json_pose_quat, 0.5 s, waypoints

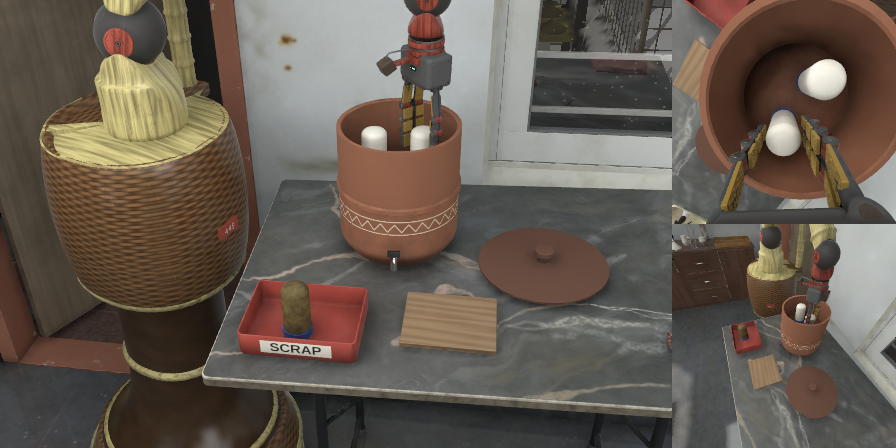R 521 213 221, -1 0 -100, -86 51 0, 57. Camera 1055 -973 890, -44 71 -55, 86 50 -4
{"arm": {"position": [0.521, 0.213, 0.221], "rotation": [0.004, 0.493, -0.870, -0.001], "gripper": 0.057}}

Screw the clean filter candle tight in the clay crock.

{"arm": {"rotation": [0.001, 0.883, -0.470, -0.004]}}
